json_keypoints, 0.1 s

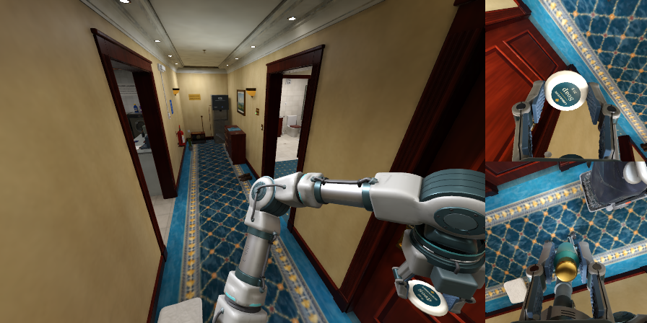R 378 -139 1571, 33 -11 -94, -28 -96 1, 28. L 374 177 1546, 26 -6 -96, -72 65 -23, 51. Base. Head 75 24. Camera 10 100 1888, 23 88 -41, 97 -26 0
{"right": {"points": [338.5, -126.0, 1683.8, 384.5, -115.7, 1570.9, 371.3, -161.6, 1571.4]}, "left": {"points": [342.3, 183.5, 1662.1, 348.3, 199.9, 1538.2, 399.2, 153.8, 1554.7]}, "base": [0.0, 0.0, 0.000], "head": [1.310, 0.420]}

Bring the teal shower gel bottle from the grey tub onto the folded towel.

{"right": {"points": [337.7, -129.0, 1684.0, 383.0, -121.1, 1571.2, 371.3, -161.5, 1571.5]}, "left": {"points": [341.5, 180.7, 1662.6, 349.7, 195.5, 1539.5, 396.3, 153.1, 1554.6]}, "base": [0.3, 19.0, 0.000], "head": [1.309, 0.420]}
